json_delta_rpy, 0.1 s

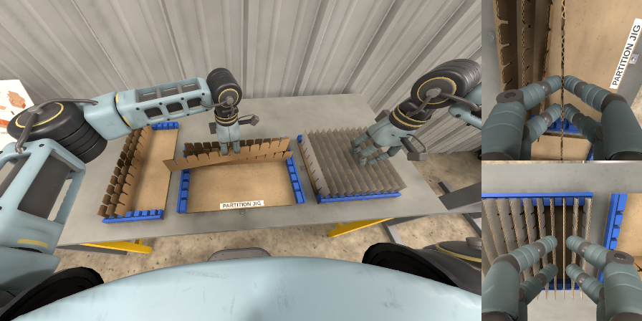R 364 -379 202, -1 0 -100, -1 100 0, 9, tips 19 -12 131, 19 13 131, -19 13 131, -19 -13 131. L 455 8 150, 0 0 -100, -99 -14 0, 0, tips 19 7 130, 19 -6 130, -19 -6 130, -19 7 130. Base. Head -4 57. Camera 123 -7 593, 54 -4 -84, -7 -100 0

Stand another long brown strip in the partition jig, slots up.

{"left": {"position": {"x": -1.7, "y": -6.0, "z": -10.5}, "rotation": {"roll": -0.1, "pitch": 0.3, "yaw": -1.1}}}
